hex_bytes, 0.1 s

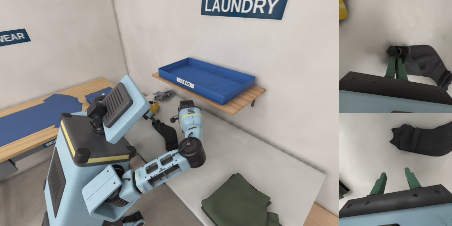R 65 722 754, 0 100 1, -47 -1 88, 50. L -161 828 1018, 47 88 6, 59 -26 -76, 5. Base. Camera 860, -3 59 80, 100 6 0

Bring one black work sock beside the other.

8498168428007FF8478B77F37E9818853801827FFF800800800
